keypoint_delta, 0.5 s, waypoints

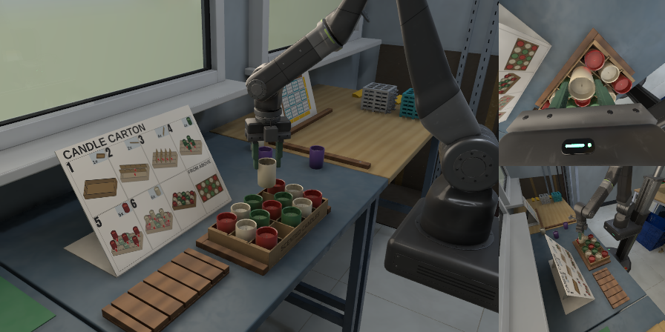R 50 476 1063, 0 100 1, 98 0 18, 49. Base. Camera 625, 0 41 91, 100 -1 0

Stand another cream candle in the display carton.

R496500490508499501492500497 B500500500
